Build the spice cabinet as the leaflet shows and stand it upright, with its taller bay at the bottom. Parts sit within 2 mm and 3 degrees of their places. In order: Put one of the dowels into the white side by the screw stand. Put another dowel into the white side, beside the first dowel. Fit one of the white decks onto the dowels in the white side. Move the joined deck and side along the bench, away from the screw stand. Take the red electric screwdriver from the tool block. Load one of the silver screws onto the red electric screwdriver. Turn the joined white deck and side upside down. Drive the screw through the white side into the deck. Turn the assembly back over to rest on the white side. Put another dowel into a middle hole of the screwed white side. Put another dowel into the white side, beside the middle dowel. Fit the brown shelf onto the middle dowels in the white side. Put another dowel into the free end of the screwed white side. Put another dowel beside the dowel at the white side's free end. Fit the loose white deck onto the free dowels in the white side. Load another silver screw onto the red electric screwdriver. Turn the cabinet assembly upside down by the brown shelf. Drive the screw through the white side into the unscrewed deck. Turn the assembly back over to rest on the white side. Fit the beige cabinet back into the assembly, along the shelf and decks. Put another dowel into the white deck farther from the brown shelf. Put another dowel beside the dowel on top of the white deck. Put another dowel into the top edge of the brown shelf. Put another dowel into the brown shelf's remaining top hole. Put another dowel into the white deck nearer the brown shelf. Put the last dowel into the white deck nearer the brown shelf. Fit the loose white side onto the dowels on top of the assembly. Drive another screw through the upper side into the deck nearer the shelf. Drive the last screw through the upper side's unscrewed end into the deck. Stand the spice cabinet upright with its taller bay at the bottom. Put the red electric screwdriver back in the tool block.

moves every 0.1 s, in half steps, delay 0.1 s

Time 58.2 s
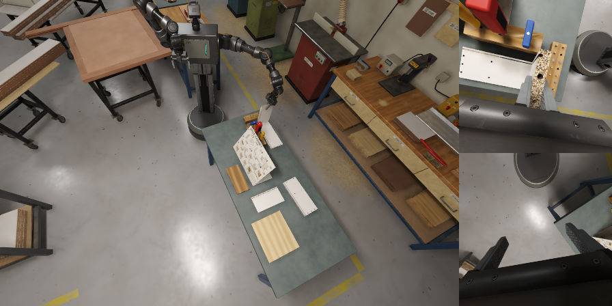C561 R411759585500600500600500501110e359663621 L592833550469594486460501592016e581746612

L500516502
L500518502
L500520502
L500520502
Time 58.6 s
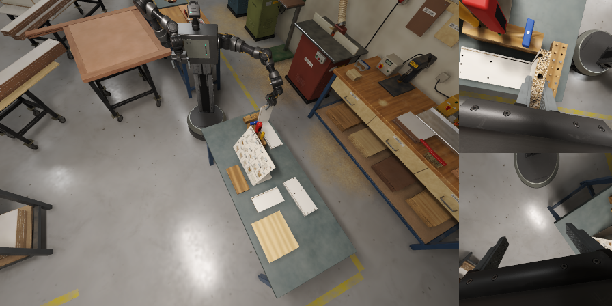C561 R410759585500600500600500501110e359663621 L592835550469594486460501592016e581747611

L500522502
L502522502502500500500
L502500498500500500500
L502498500
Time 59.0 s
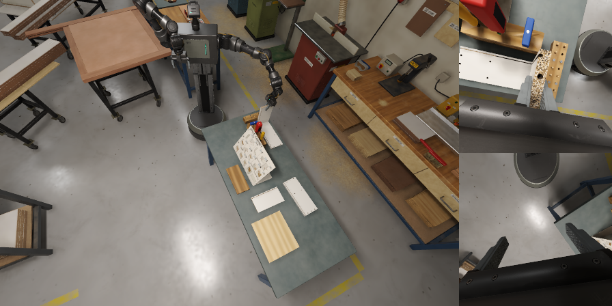C561 R410759585500600499600500501110e359663621 L592835550469594486460501592016e581748611

L500498500500500500500
L500498500
hold
hold
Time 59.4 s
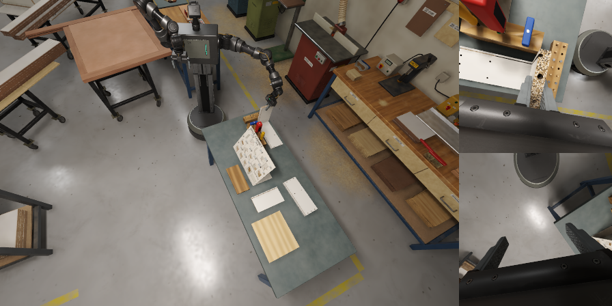C561 R411759585500600500600500501110e359663621 L592835551468594486460500591016e581748611

L498500500500500500510
L498500500500500500505
hold
L500498502
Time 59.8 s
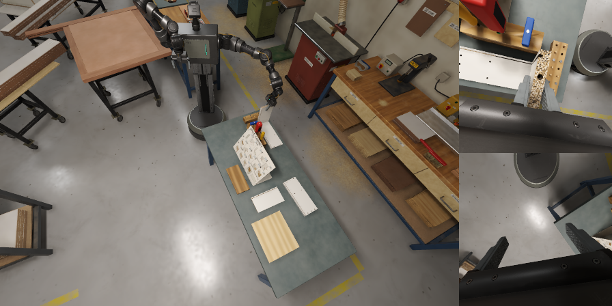C561 R411759585500600500600500501110e359663621 L592835550468594486460500591021e581748611

L500500502
L500512500
L500524500
L500526500
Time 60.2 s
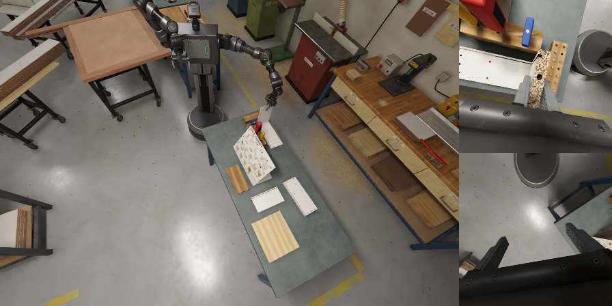C561 R411759585500600500600500501110e359663621 L592838550468594486460500592021e581749611

L500520500
L500510500
hold
hold
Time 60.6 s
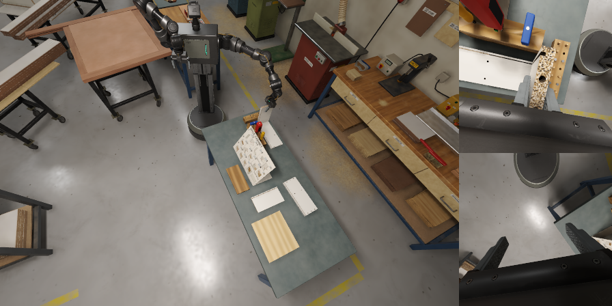C561 R411759585500600500600500501110e359663621 L592840550468594486460500591021e580750611

hold
hold
L500502500
L500508500
L500512500
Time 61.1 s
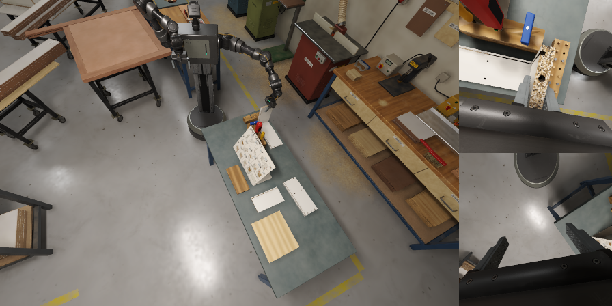C561 R411759585500600500600500501110e359663621 L592840551468594486460500591021e580751611

L500514500
L500514500
L498516502
L498522500
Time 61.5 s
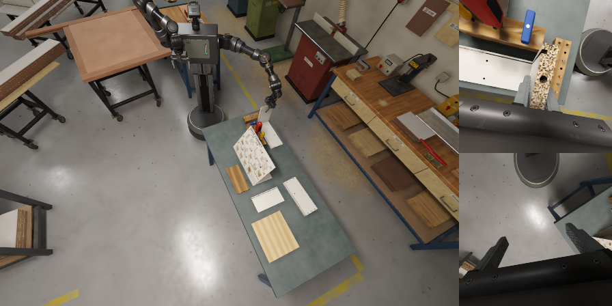C561 R410759585500600499600500501110e359663621 L592842551470594486460501591021e580752610

L498528500
L498530500
L496530499
L494532499
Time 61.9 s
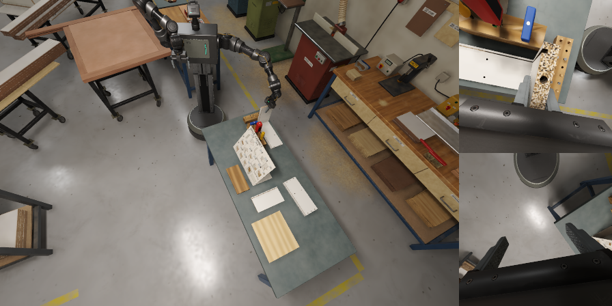C561 R410759585500600499600500501110e359663621 L593843551472595487460501591021e579752609

L494534499
L494536499
hold
L492536499
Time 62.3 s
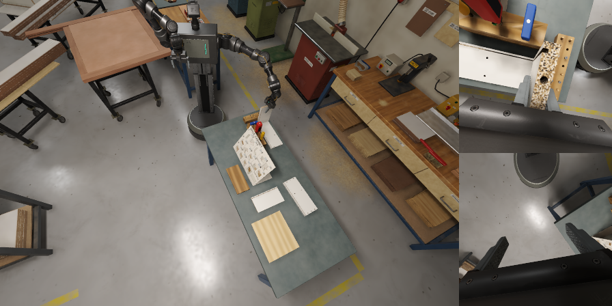C561 R410759586500600499600500501110e359663621 L593843551474596487460501591021e579752609

L492538499
hold
hold
L490538497
hold
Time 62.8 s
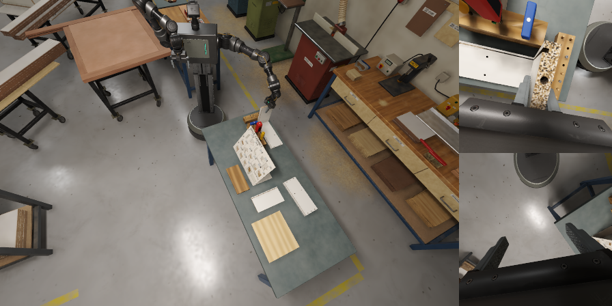C561 R410759586500600499600500501110e359663621 L593844551475596488460501591021e579752608

hold
L492516499
L492498499496500514479
L494496497496500514500
hold
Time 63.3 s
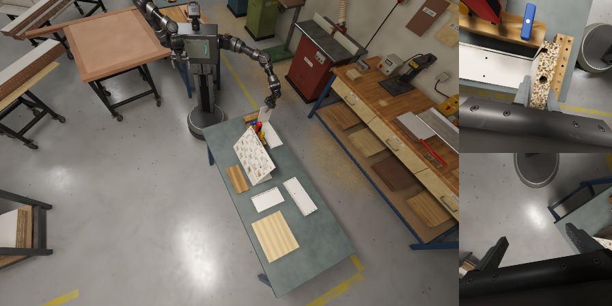C561 R411759584500600500600500501110e359663621 L593843550471595487460500592016e580751610

hold
L494500501
hold
hold
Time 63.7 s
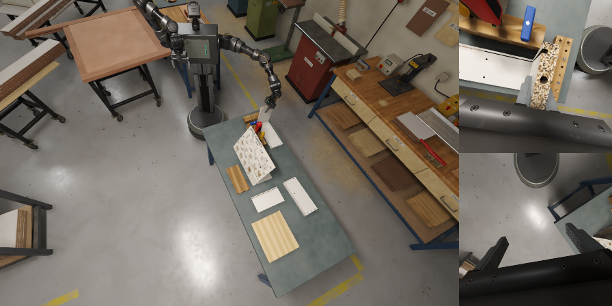C561 R411759585500600500600500501110e359663621 L592843551471595487460500592016e580752610

hold
hold
hold
L496486499
L498472500
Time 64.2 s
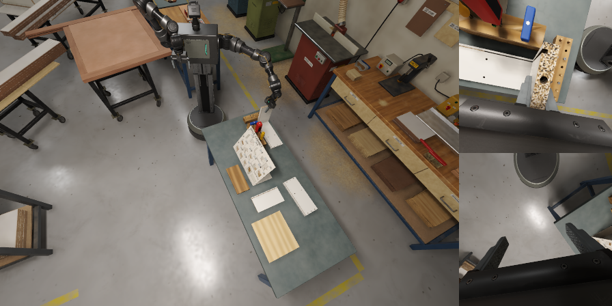C561 R411759585500600500600500501110e359663621 L593843551471595487460500592016e580751610

L500460500
L502458500
L500454498
L500460500
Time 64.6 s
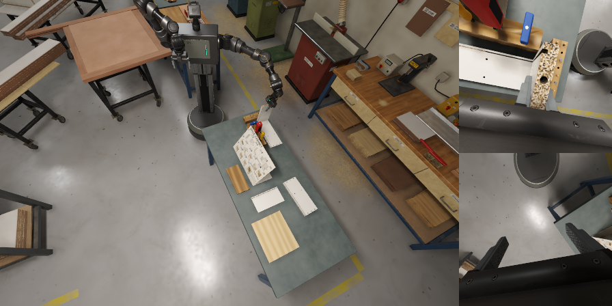C561 R411759584500600500600500501110e359663621 L592837551468594488460497591016e580748610

L502472500
hold
hold
L500496498494500497500
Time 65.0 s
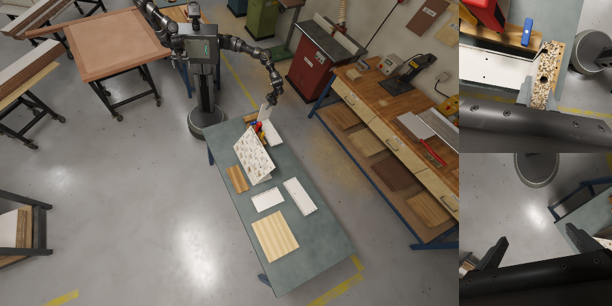C561 R411759584500600500600500501110e359663621 L592833551468594488460498592016e580746610

hold
hold
hold
L500494500494500497500
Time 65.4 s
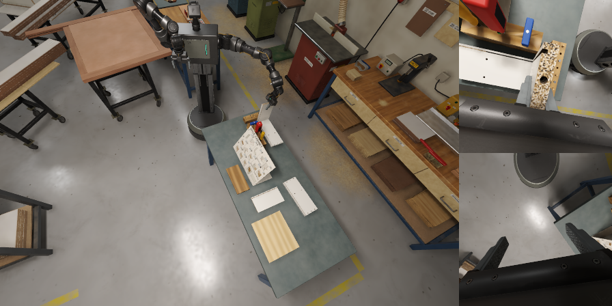C561 R411759584500600500600500501110e359663621 L592833551468594487460499592016e581746611

L502490500
L506460503494496497500
L507428507497492495500
L506410515495482493500
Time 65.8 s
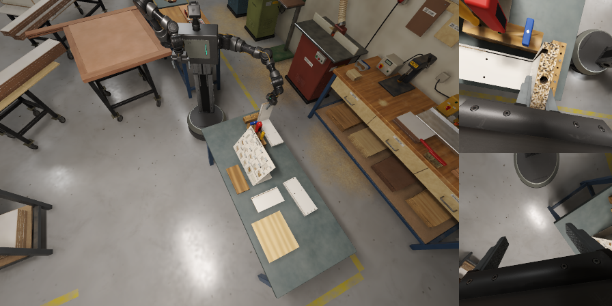C561 R411759584500600500600500501110e359663621 L593829551469594486458499591016e582742614

L496416526495472495500
L485440534494462499500
L476468539494456501500
L472488542494454501500
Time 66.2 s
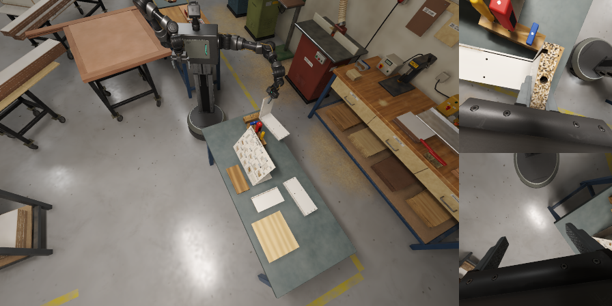C561 R411759584500600500600500501110e359663621 L592816556476595480439502579016e589740630

L468492540495454503500
L466490540495452503500
L466490540496452501500
L462488537494454499500
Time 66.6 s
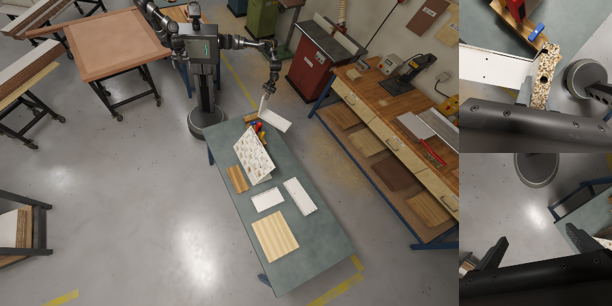C561 R411759584500600500600500501110e359663621 L586815564483595472416501554016e594745646

L453490530496454499500
L437492515496454499500
L421494501496454499500
L406492482496458499500
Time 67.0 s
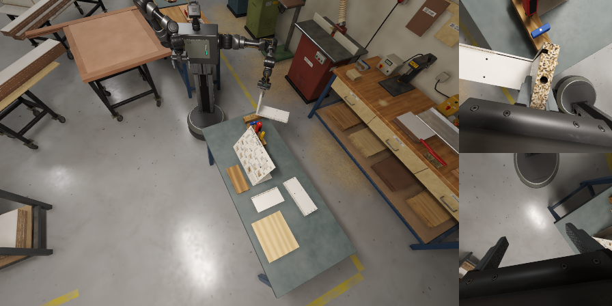C561 R411759585500600500600500501110e359663621 L575815569495594467402501519016e594746649

L397494473496460499500e481464422
L396494467496464497500
L398494465496466497500
L398496465498468498500
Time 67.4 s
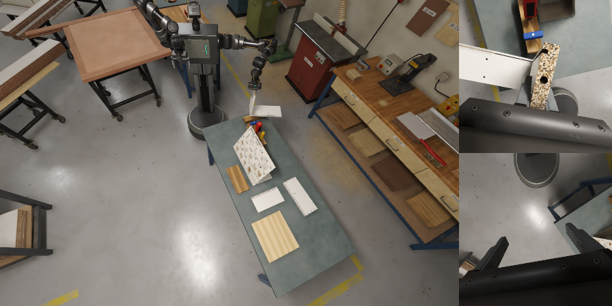C561 R411759584500600500600500501110e359663621 L557814564502594466400500494016e590739632

L400496465498470498500
L400496463499472496500
L400496461499476496500e411452376
L397498459501482496500e402446383
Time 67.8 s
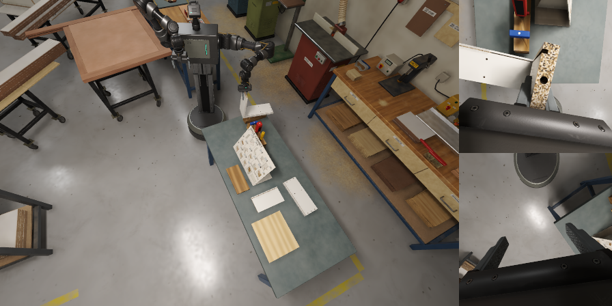C561 R411759584500600500600500501110e359663621 L537815556508594467404499472016e577732608

L401496457499488496500e398456396
L403498456499494494500e399474405
L404500454499496494500e399482415
L404502454501500496500e400492425
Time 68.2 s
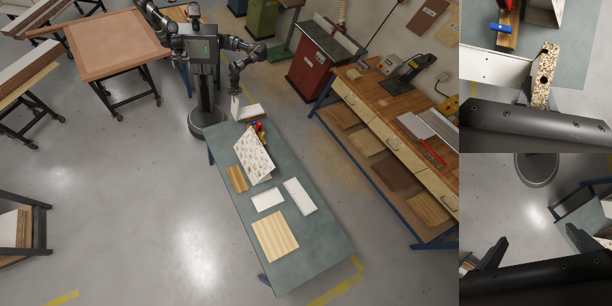C561 R411759584500600500600500501110e359663621 L517816547511594468407499464016e558726589

L404502454e400496435
L402502452e399498441
L402502452501502496500e397500447
L402500452e396504453
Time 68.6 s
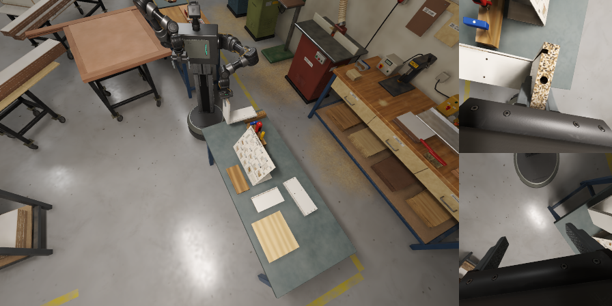C561 R411759584500600500600500501110e359663621 L498817537511594468407499464016e539727578

L404500454e398504461
L404502454501502496500e396506467
L404502452499504496500e395506473
L404508452499506496500e392514476
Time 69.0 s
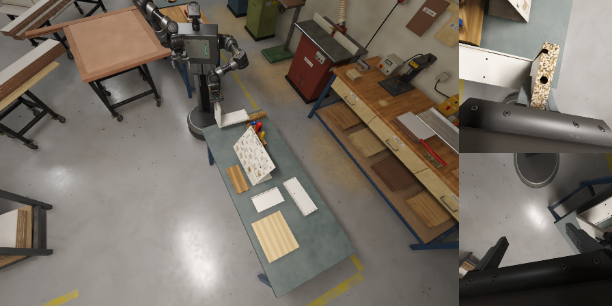C561 R411759584500600500600500501110e359663621 L479819527511594468406499465016e519729571

L410516451501510496500e400524482
L430534454501520496500
L453554459501530496500
L480566469501532496500
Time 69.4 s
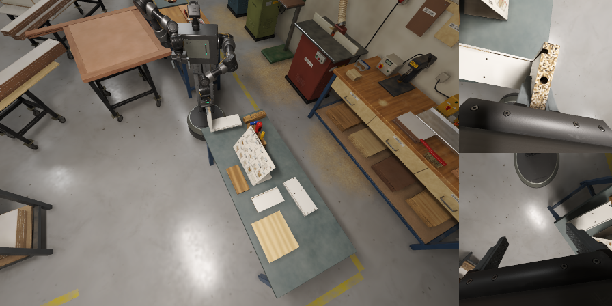C561 R410759584500600500600500501110e359663621 L461826517507594465402499478016e505736568

L495564479503526494500
L501556490503516494500
L504544499
L504524503
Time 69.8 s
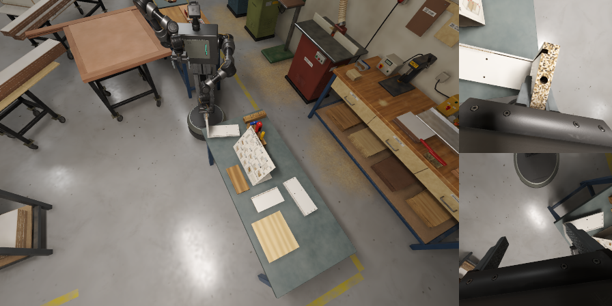C561 R411759584500600500600500501110e359663621 L460837513503594466400500491016e503745567

hold
hold
hold
hold
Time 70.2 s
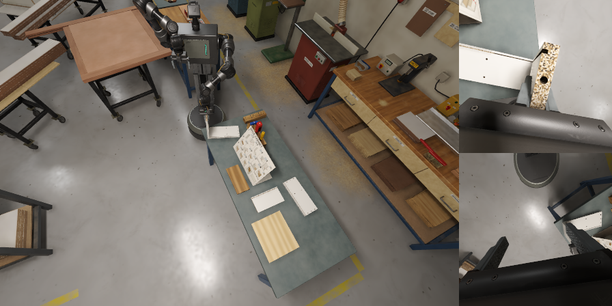C561 R411759584500600500600500501110e359663621 L460840513503594466400500491016e503746567

L502494502503500494500
hold
hold
L499496504
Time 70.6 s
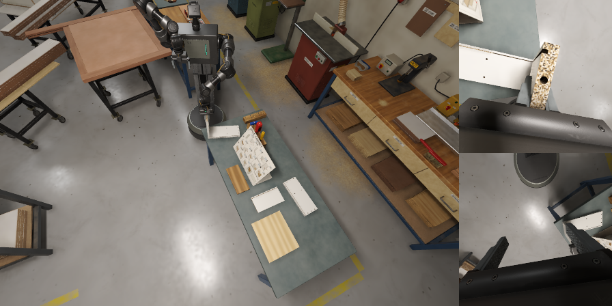C561 R411759584500600500600500501110e359663621 L460840513504594467400501491016e502746567

L501500504
L501504504501498496500
L502506502
L500508502
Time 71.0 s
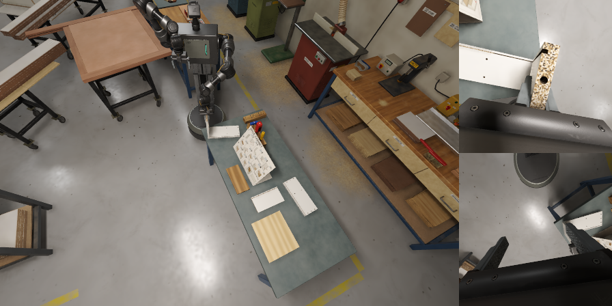C561 R411759584500600500600500501110e359663621 L460842513504594467401500490016e502747567

L500506502
L502506502
L502508502
L500494502
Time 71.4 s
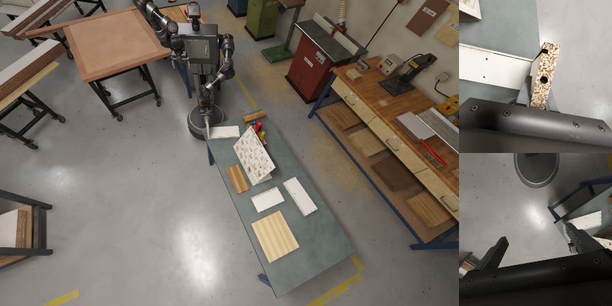C561 R411759585500600500600500501110e359663621 L460843513504595468400500490016e502748567

L499494504
hold
hold
hold
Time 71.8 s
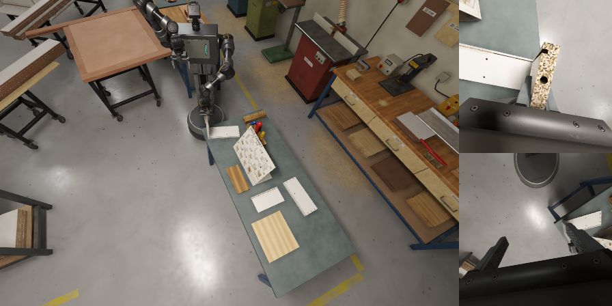C561 R411759584500600500600500501110e359663621 L460843513504595468400501490016e502748567

L502494502
hold
L502498500500500500519
L502496500
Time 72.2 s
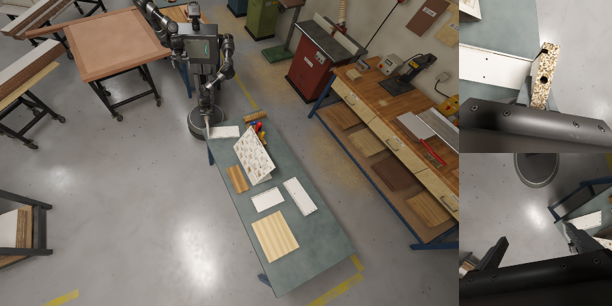C561 R411759584500600500600500501110e359663621 L460843513504594467400500490016e502748567

L502490502
L499470504
L500446502
L498424500
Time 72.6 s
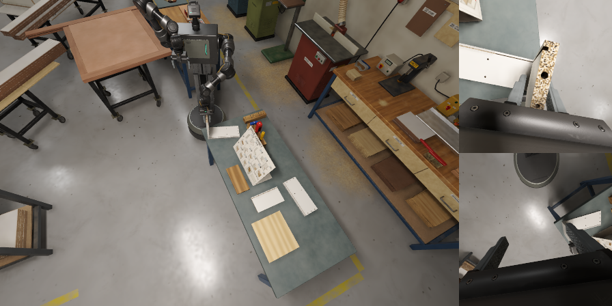C561 R411759585500600500600500501110e359663621 L460839513504594467400500490035e503744567

L500418500
L500428502
L500444502
L500470500
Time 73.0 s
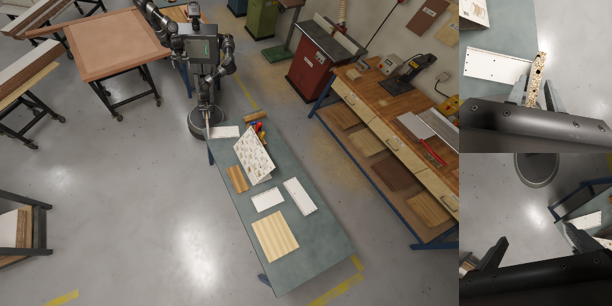C561 R411759585500600500600500501110e359663621 L460824514504594467400500490035e505735568

L500486498
hold
hold
hold
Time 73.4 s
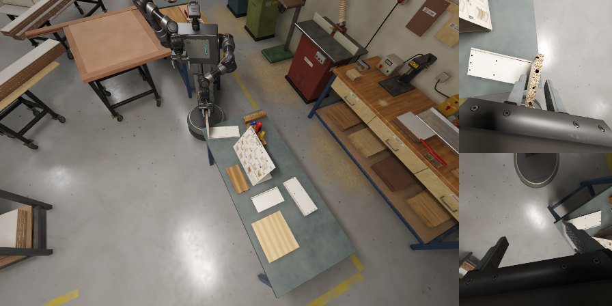C561 R411759584500600500600500501110e359663621 L460821513504594467400500490035e505734568

L500500502
hold
B501500504
B505500511
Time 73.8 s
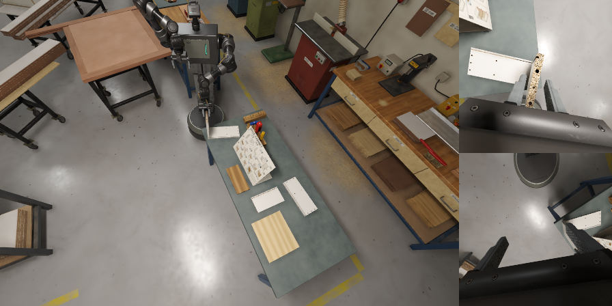C561 R411759584500600500600500502110e359663621 L461821514504594467401501490035e505734568

B509500522
L505502497 B513500532
B516501541
B520501549
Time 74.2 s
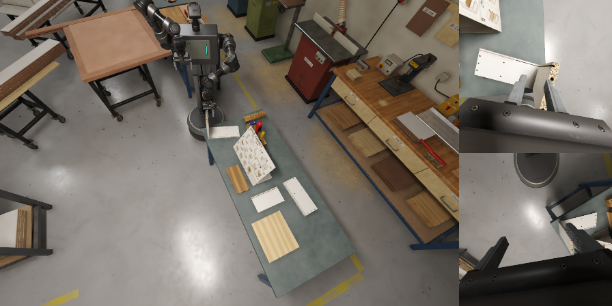C561 R419759578500600499600500510110e365663610 L475821511507594467402501482035e514734569

R504500499 L504500501 B524501557
B527501563
B529502571
R503500499 L503500499 B531502578
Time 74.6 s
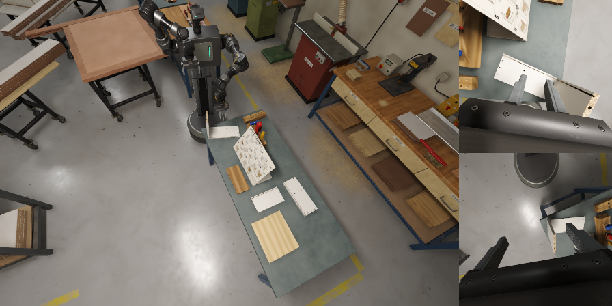C561 R438759566500600500596500527110e379663588 L505821511512594469407501464035e534734575

B533503580
B534503581
L502500504 B535503585
L501500503 B535503585
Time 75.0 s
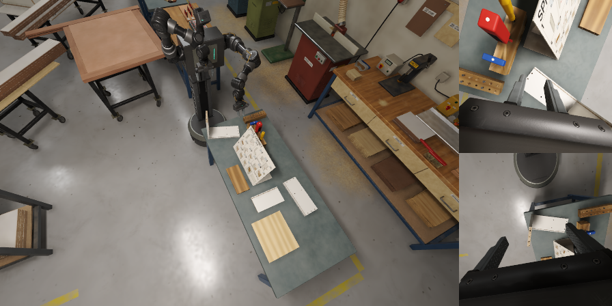C561 R467759556500600500587500550110e404663563 L545821518519594473418501443035e558734587

B535503584
B534503582
B534503581
B532503576
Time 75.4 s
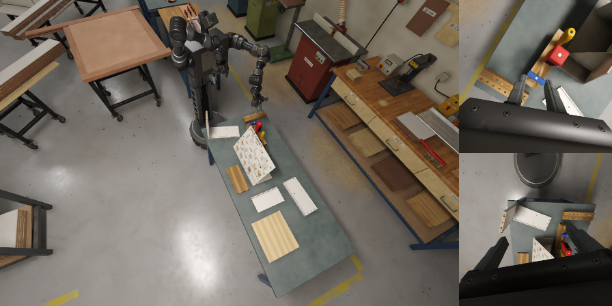C561 R497759553500600500572500569110e435663545 L582821535525594478434501425035e578734605

B529502570
B526502564
B524502557
L496496500 B521502551
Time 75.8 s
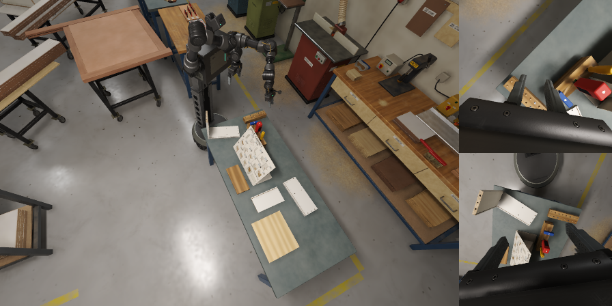C561 R521759556500600500558500581110e461663536 L608822555529594484449500414035e590734623

L497498499 B517501541
B513501532
L497498497 B509501523
R493498499 B505501514
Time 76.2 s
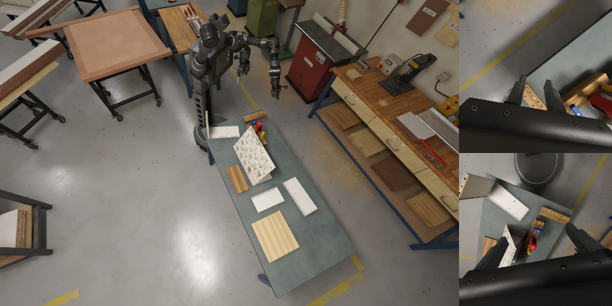C561 R534759559500600500550500587110e475663533 L620822566530594486458500409035e595734632

L495498498
hold
hold
hold
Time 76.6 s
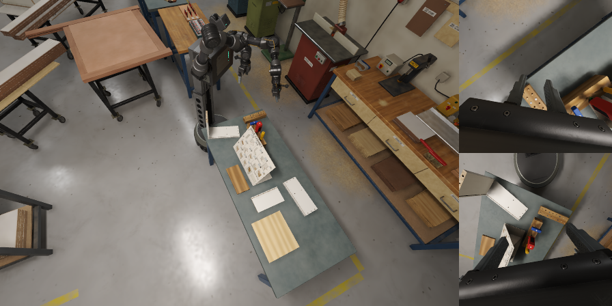C561 R533759559500600500549500587110e476663533 L620821566530594487458500409035e595734632

hold
R524508495504516498500e524518475 B500500500
R547516488506532498500e549538450
R569526479509548496500e565550441
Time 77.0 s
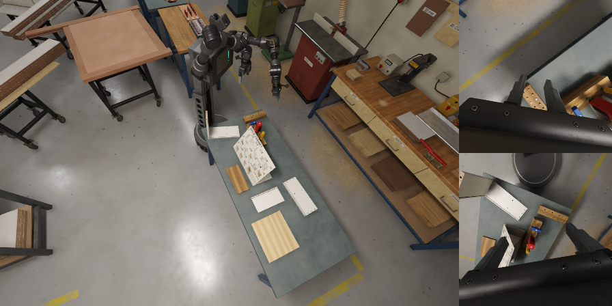C561 R538760559501600501558498582110e481666529 L620821567530594487458500409035e595734632

R581530471510556494500
R584536468510562494500
R580538470509562496495
R575542467510562498500
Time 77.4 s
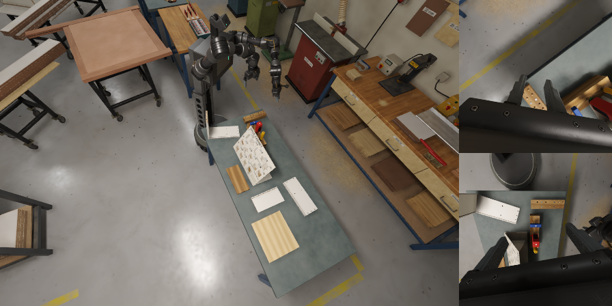C561 R555768552506600508587491548109e492676521 L620822566530594487458500409035e595734632

R569546463508562499486
R564552457508562499500
R561556454506562500490
R556562451507564501500
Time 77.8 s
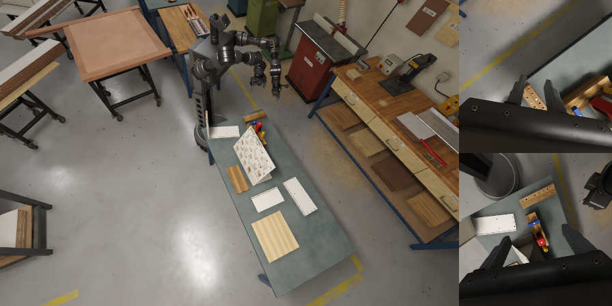C561 R567777544510599510599489512086e502686516 L620821566530594487458500409035e595734632

R550566452505562502490
R542568450503562503500e539570469
R535572447504562505492
R528576446503562507500
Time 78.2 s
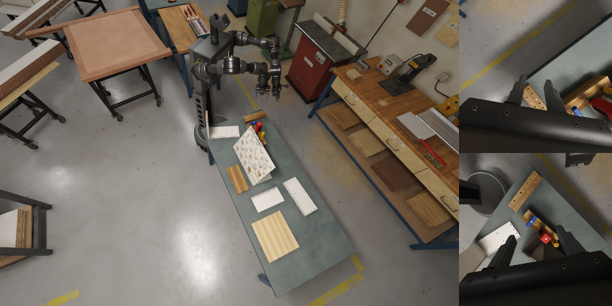C561 R576791535511599509595492469068e510700510 L620821567530594487458500409035e595734632

R522580443501562508500
R516584444501562508500
R510588444499562507500
R501590444497562510500e521580478
